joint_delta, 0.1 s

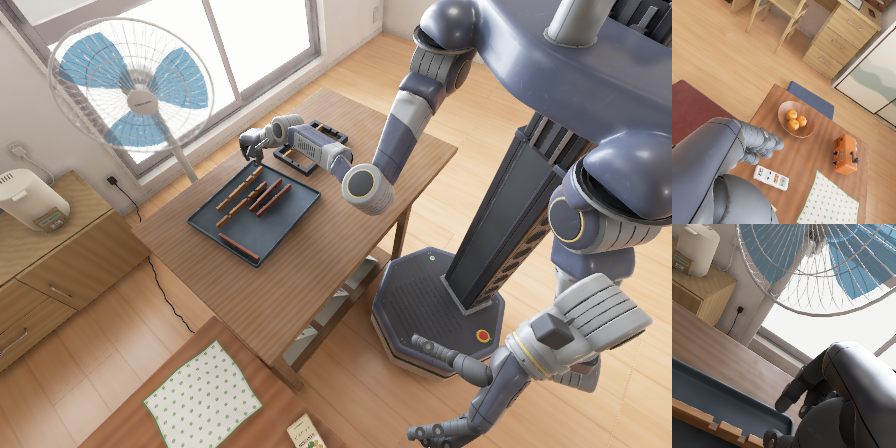R joints -27 61 97 93 -39 -37 -19, 515 -472 86, 22 -14 -96, 50 -83 24, 7, tips 14 31 124, 16 63 126, 6 44 74, -10 40 66, -21 39 60. L joints 77 31 -38 141 43 -103 91, 404 300 306, 67 -55 -50, -46 -83 31, 96, tips 15 12 123, 21 -106 124, 4 -106 125, -13 -107 122, -28 -104 102. Torso joints 538. Base. Camera 514 338 815, -17 -54 -82, -93 37 -5

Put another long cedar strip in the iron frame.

R556569459371273454633501t500500500i500500500m500500500r500501499l500500500 L501500500501501499500500 B500500500
